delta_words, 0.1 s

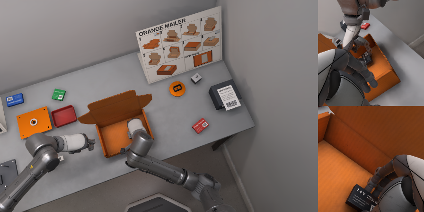R -116 1285 294, 1 100 -3, -33 3 94, 30, tips 15 28 134, 26 74 135, 7 75 135, -11 46 60. L -327 1187 199, 0 100 0, -94 0 -35, 30, tips 15 -28 134, 25 -74 135, 7 -74 135, -11 -44 72. Base. Camera 2099, 0 95 32, 100 0 0

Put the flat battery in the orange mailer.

R right 1 down 10 tipaway 0 close 15t501525492i499488497m499487495r500500500 L right 0 open 1t500500500i500500500m500500500r500500500 B500500500
